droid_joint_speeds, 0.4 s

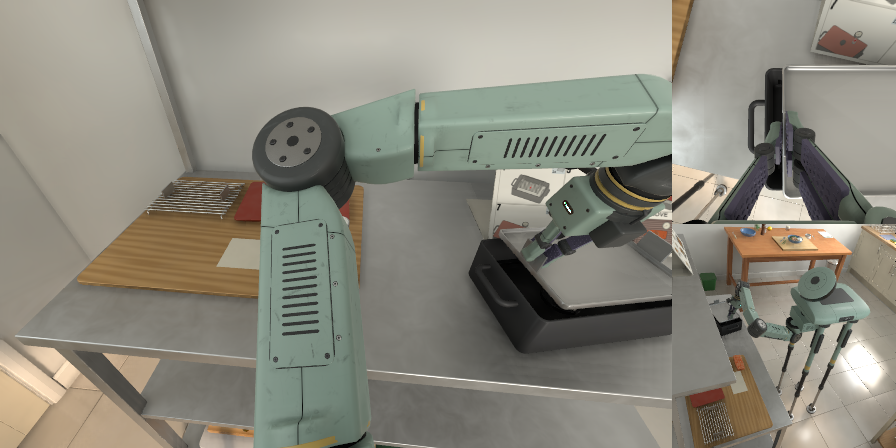R joints -19 116 70 109 78 105 -106, 606 -261 144, 33 9 -94, 23 -97 -1, 3. Torso joints 575. Base. Head 6 38. Camera 242 9 457, 78 8 -62, 11 -99 0

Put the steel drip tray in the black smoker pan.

[0.00, -0.01, 0.04, 0.05, 0.05, -0.04, -0.02, 1.00, 0.000, 0.000, 0.000, 0.000, 0.00, 0.00]
